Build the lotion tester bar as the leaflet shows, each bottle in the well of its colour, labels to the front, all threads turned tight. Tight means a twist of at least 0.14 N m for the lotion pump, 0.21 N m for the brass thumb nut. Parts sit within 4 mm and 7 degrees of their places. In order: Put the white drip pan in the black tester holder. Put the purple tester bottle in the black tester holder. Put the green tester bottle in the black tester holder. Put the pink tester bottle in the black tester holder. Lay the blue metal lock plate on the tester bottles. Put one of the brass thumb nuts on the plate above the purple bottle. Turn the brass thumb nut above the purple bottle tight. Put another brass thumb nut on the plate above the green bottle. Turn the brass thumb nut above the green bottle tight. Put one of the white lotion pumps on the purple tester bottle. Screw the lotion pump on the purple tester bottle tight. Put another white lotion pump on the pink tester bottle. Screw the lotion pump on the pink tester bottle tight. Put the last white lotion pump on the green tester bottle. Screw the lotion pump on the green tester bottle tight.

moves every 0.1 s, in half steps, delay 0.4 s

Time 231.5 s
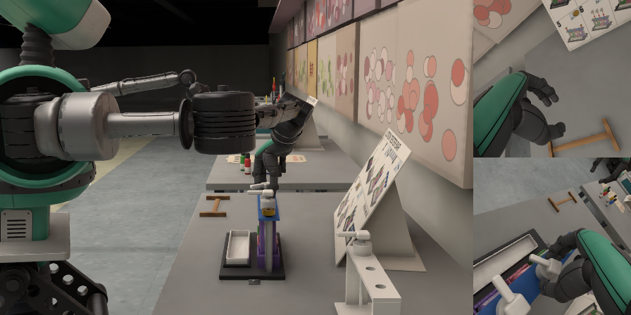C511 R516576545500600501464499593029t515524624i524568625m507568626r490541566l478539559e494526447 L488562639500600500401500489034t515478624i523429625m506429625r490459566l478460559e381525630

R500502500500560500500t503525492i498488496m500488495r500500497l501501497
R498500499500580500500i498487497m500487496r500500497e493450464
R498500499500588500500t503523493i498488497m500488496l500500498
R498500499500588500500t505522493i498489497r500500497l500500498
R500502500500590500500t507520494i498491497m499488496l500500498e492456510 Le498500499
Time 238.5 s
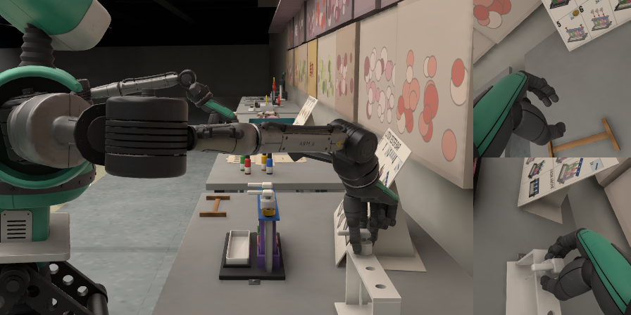C511 R553581468500600500555500584025t515529624i524568625m506569625r490540562l479540556e473525400 L488562639500600500401500489034t515478624i523429625m506429625r490459566l478460559e381526630

R484420537m500492498
R472438571l500501499
R461448604r499501499l500501499
R453456622500498500500i498493498e528464545
R449458629
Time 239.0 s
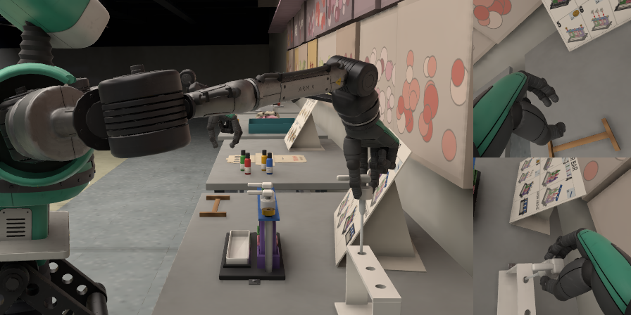C511 R552555470500600500555500584025t515528624i524568625m506569625r490541558l479540552e473518401 L488562639500600500401500489034t515478624i523429625m506429625r490459566l478460559e381525630

R447462628500498500500r500502499
R447464628
R447470628e528460577
R448474631500498500500e525458587
R448476631e520462591
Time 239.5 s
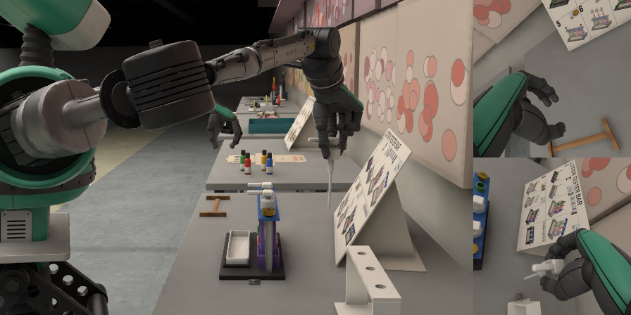C511 R542543498500600500554500584026t515528624i523568625m506569625r490542556l478542551e479511410 L488562639500600500401500489034t515478624i523429625m506429625r490459566l478460559e381526630

R447482633e516468598
R448490631503498499500e511474600
R449502629t502518495i499491498m500491497e506482604
R449516625t502520494i499490497m500490496e502490604
R457534602t502522493i499489497m500488496e500500587
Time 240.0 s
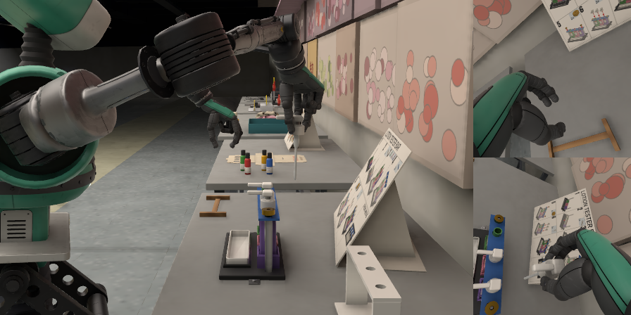C511 R529536531500600499553501585026t515528624i523568625m506569625r490543556l478542551e486501430 L488562639500600500401500489034t515478624i523429625m506429625r490459566l478460559e381525630

R472548567501498498500e503512557
R487544532m500489496e504514525
R497524510t501518495i499491498m500491497e502508508
Rt501515496i499492498m500492497
Rt501514496i499493498
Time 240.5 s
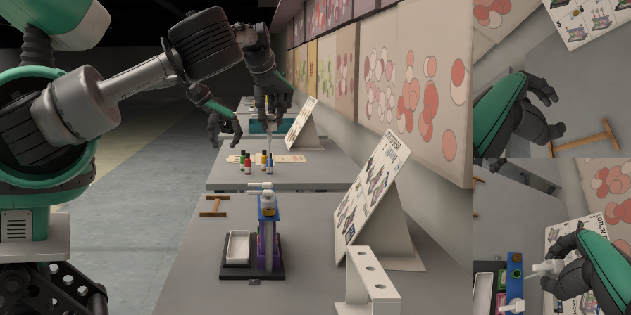C511 R517540561500600500552501585025t515528624i523567625m506569625r490543556l478542551e488497456 L488562639500600500401500489034t515478624i523429625m506429625r490459566l478460559e381526630

hold
Rm500493498
hold
R499506497500502500500
R495514497500508500500
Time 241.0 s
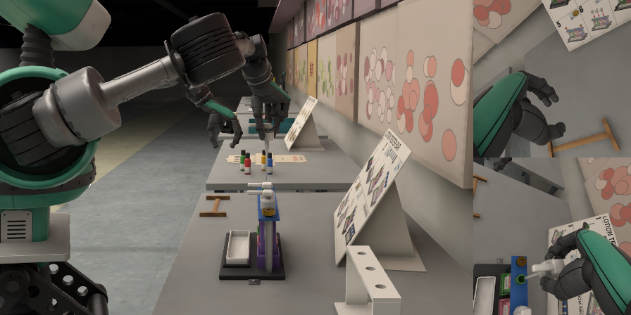C511 R516544564500600500551500586026t515528624i524567625m506569625r490543556l478542551e488499459 L488562639500600500401500489034t515478624i523429625m506429625r490459566l478460559e381526630

R494526499501510498500
R496534500
R498554499500502500500
R501580498e508520502
R500590500
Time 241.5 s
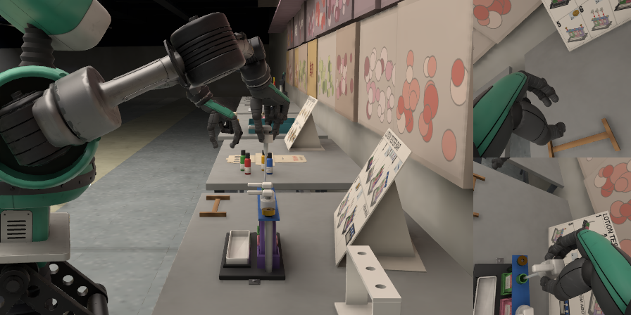C511 R516546563500600500554500584026t515528624i524567625m506569625r490543556l478542551e488499459 L488562639500600500401500489034t515478624i523429625m506429625r490459566l478460559e381526630

R498576499
R498550499t502515496m500492497
R498520499
hold
hold
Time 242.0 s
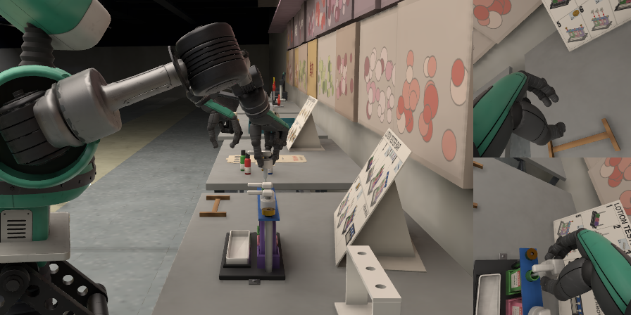C511 R516563563501600500556500583026t515528624i524567625m506569625r490543556l478542551e490503460 L488562639500600500401500489034t515478624i523429625m506429625r490459566l478460559e381525630

hold
R503510499
R503522499501500498500
R502528501
R500524500
R500522500
